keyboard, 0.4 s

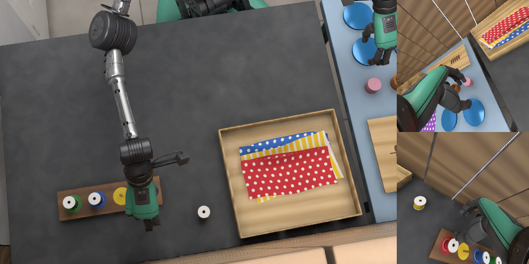R -108 1221 108, 0 100 0, 8 0 -100, 47, tips 14 16 124, 24 78 126, 6 77 125, -10 40 66, -21 39 59. L 466 1204 525, 0 100 1, -30 -1 95, 46, tips 15 -16 124, 24 -77 125, 6 -77 125, -10 -40 66, -21 -39 59. Base. Camera 1327, 1 97 24, 100 -1 0

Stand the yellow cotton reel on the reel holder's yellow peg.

R> d88 f1 s7 q7
